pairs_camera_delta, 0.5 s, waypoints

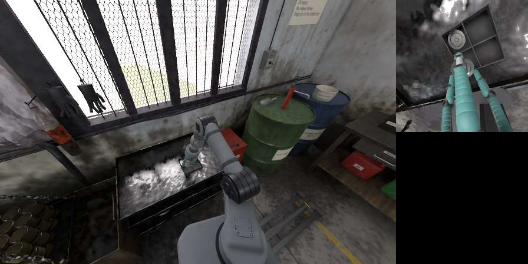R -85 245 1051, -28 64 72, 73 -34 59, 65. Base. Head -14 42. Camera 1590, 0 -74 -67

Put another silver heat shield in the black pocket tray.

position x=-2 y=+18 z=+15 rotation rx=+0.1 ry=-0.6 rz=+0.4 grip=-8 | base forward=+0 left=+0 turn_left=+0.0
